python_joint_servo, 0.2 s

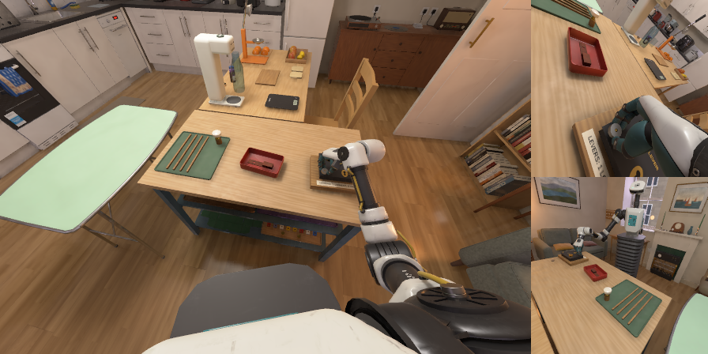R joints 20 27 97 38 -77 -16, 531 -347 838, 1 0 -100, 94 34 1, 16, tips 11 31 124, 24 63 125, 6 62 125, -10 43 56, -22 41 51. Torso joints 331. Base. Head -9 50. Camera 90 -17 1424, 60 -9 -80, -15 -99 0
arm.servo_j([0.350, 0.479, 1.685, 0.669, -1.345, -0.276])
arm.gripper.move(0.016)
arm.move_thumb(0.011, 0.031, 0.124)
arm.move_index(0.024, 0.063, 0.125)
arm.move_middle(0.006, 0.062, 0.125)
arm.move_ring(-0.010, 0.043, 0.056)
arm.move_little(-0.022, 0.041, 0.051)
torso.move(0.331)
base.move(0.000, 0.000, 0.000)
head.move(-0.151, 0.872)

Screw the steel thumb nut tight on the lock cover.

arm.servo_j([0.348, 0.473, 1.690, 0.657, -1.349, -0.265])
arm.gripper.move(0.002)
arm.move_thumb(0.021, 0.043, 0.120)
arm.move_index(0.022, 0.056, 0.123)
arm.move_middle(0.006, 0.058, 0.123)
arm.move_ring(-0.011, 0.043, 0.055)
